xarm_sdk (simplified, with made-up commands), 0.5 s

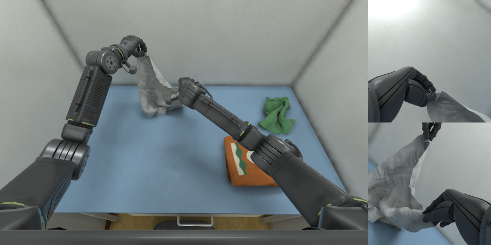R 652 7 990, 36 5 -93, 93 12 36, 0, tips 11 34 106, 18 44 106, 2 42 106, -11 38 102, -23 40 91. L 731 163 1131, 61 -25 -75, -70 29 -66, 0, tips 13 -35 103, 18 -47 105, 4 -47 104, -11 -42 102, -23 -44 92. Base. Head 0 54. Camera 128 1 1498, 58 0 -82, 0 -100 0
right.set_servo_cartesian([651.8, 7.4, 990.3, 159.0, 0.0, 97.6])
right.set_gripper_position(0)
right.move_thumb(11.0, 34.2, 105.7)
right.move_index(17.9, 43.8, 106.0)
right.move_middle(2.3, 42.0, 106.4)
right.move_ring(-10.9, 38.5, 101.7)
right.move_little(-23.4, 40.2, 91.4)
left.set_servo_cartesian([730.6, 163.0, 1131.4, -138.9, 0.0, -112.6])
left.set_gripper_position(0)
left.move_thumb(13.1, -35.0, 103.2)
left.move_index(18.1, -46.7, 105.0)
left.move_middle(3.9, -47.0, 104.5)
left.move_ring(-11.0, -42.1, 102.3)
left.move_little(-23.1, -44.1, 92.2)
base.move(0.0, 0.0, 0.0)
head.move(0.0, 54.5)

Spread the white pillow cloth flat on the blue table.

right.set_servo_cartesian([673.0, -17.6, 1068.0, 149.5, 0.1, 100.0])
right.move_thumb(14.1, 53.1, 99.9)
right.move_index(16.9, 32.9, 102.1)
right.move_middle(3.5, 35.6, 103.3)
right.move_ring(-10.9, 38.8, 102.1)
right.move_little(-23.3, 40.7, 91.4)
left.set_servo_cartesian([725.9, 196.1, 1163.7, -138.0, 0.0, -109.7])
left.move_thumb(14.3, -45.0, 99.1)
left.move_index(17.1, -39.6, 102.3)
left.move_middle(4.0, -44.3, 103.1)
left.move_ring(-11.0, -42.5, 102.3)
left.move_little(-23.0, -44.1, 92.2)
base.move(-0.1, -0.1, 0.0)
